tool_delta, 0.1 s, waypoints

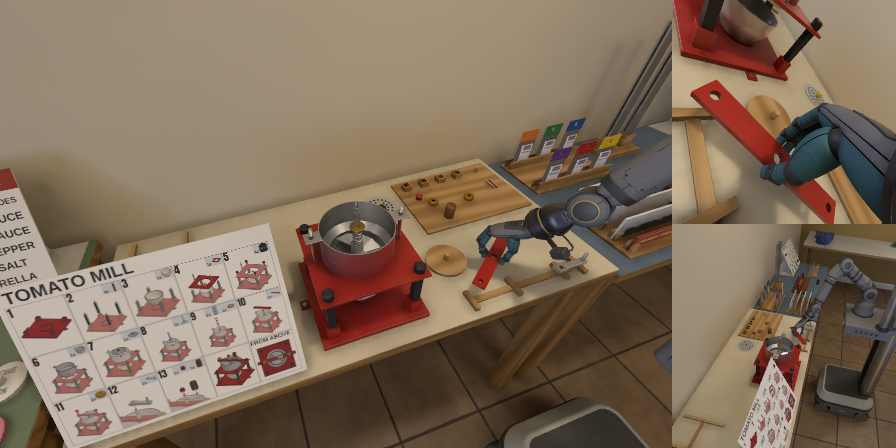R 326 571 483, -7 100 -2, -80 -4 59, 24, tips 13 18 105, 17 54 105, 4 54 104. Base. Camera 1409, -4 68 73, 100 6 0

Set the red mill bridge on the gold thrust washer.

R498500396503497529485t500508499i500496499m500496498 B499499500
